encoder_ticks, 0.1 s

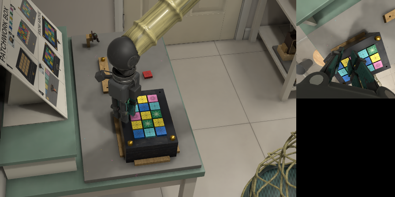R joints 134 -9 40 76 -25 -64 73, 776 195 950, 0 0 -100, -44 -90 0, 23. Torso joints 486. Camera 612 1012 1916, 8 -67 -74, -99 -15 3
3567,1947,2503,2915,1759,1325,2879,23,486

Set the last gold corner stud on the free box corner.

3560,1987,2482,2927,1742,1329,2847,23,486
